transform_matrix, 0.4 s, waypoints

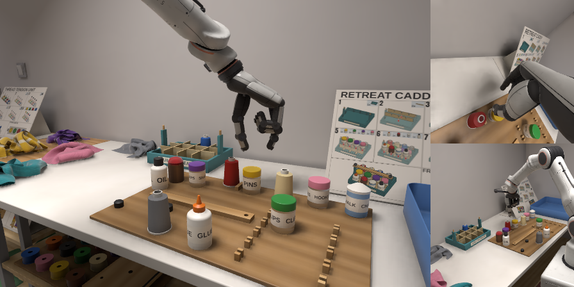R 678 -401 130, 0 0 -100, 53 -85 0, 30, tips 21 31 177, 22 102 179, 9 62 105, -14 57 94, -30 55 85. Base. Camera -17 -573 298, 89 38 -23, 39 -92 -1
matrix: 0.846 0.534 0.005 0.678 0.534 -0.846 0.003 -0.401 0.006 0.000 -1.000 0.130; gripper: 0.030; thumb: 0.021 0.031 0.177; index: 0.022 0.102 0.179; middle: 0.009 0.062 0.105; ring: -0.014 0.057 0.094; little: -0.030 0.055 0.085
base: 0.000 0.000 0.000

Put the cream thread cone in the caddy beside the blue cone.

matrix: 0.865 0.501 -0.002 0.605 0.501 -0.865 0.002 -0.486 0.000 -0.003 -1.000 0.120; gripper: 0.029; index: 0.022 0.102 0.178
